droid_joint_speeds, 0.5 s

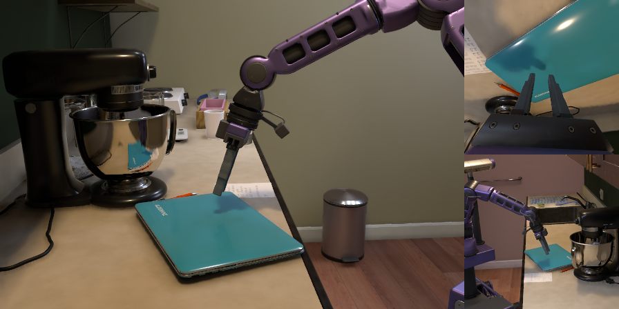R joints 9 35 47 95 -21 44 0, 522 283 73, 16 29 -94, -67 73 11, 27. Torso joints 83. Camera -205 821 388, 76 -60 -26, -62 -78 -1

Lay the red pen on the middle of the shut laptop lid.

[0.08, 0.74, 0.30, -0.94, -0.14, 0.42, -1.43, 0.68, 0.000]
